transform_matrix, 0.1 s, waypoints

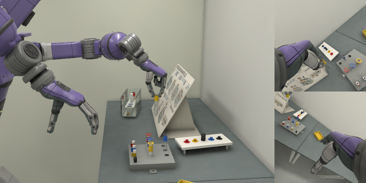R 362 -323 240, 0 0 -100, 100 0 0, 96, tips 15 -12 123, 21 106 124, 4 106 125, -13 107 122. L 638 42 227, 1 0 -100, -99 13 -1, 4, tips 15 -33 124, 16 -58 126, 7 -45 63, -10 -43 56. Base. Camera 498 -1072 537, 5 96 -26, 100 -6 -2
right matrix: -0.001 1.000 0.000 0.362 1.000 0.001 0.002 -0.323 0.002 0.000 -1.000 0.240; gripper: 0.096; thumb: 0.015 -0.012 0.123; index: 0.021 0.106 0.124; middle: 0.004 0.106 0.125; ring: -0.013 0.107 0.122
left matrix: -0.127 -0.992 0.009 0.638 -0.992 0.127 0.000 0.042 -0.001 -0.009 -1.000 0.227; gripper: 0.004; thumb: 0.015 -0.033 0.124; index: 0.016 -0.058 0.126; middle: 0.007 -0.045 0.063; ring: -0.010 -0.043 0.056
base: 0.000 0.000 0.000

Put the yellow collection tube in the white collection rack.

right matrix: 0.000 1.000 0.000 0.362 1.000 0.000 0.000 -0.323 0.000 0.000 -1.000 0.240
left matrix: -0.030 -1.000 0.002 0.623 -1.000 0.030 0.002 0.139 -0.002 -0.002 -1.000 0.230; gripper: 0.000; thumb: 0.016 -0.043 0.121; index: 0.018 -0.048 0.123; ring: -0.010 -0.042 0.056
